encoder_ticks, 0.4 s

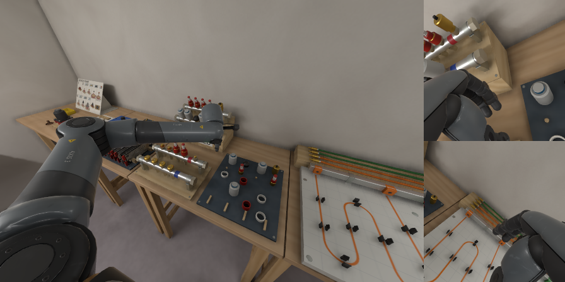R joints 75 138 -42 134 121 -68 27, 401 -364 404, -1 0 -100, 100 0 -1, 96, tips 17 -13 122, 29 106 123, 6 107 125, -18 107 121. L joints 74 69 -74 108 58 -72 78, 646 212 161, -6 -2 -100, -96 -28 6, 33, tips 17 -22 123, 26 -71 125, 6 -72 125, -13 -40 67. Torso joints 666. Base. Head 22 36. Camera 132 33 578, 75 30 -58, 37 -93 0
2896,3620,1568,3570,3424,1273,2354,96,17,-13,122,29,106,123,6,107,125,-18,107,121,2885,2828,1201,3273,2708,1226,2939,33,17,-22,123,26,-71,125,6,-72,125,-13,-40,67,666,0,0,2048,2298,2453

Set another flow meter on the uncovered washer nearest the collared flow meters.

2897,3618,1570,3567,3427,1268,2354,96,17,-13,122,29,106,124,6,107,125,-18,107,121,2914,2631,1168,3161,2673,1134,3088,34,17,-21,123,26,-72,125,6,-72,125,-13,-40,67,664,0,0,2048,2298,2453
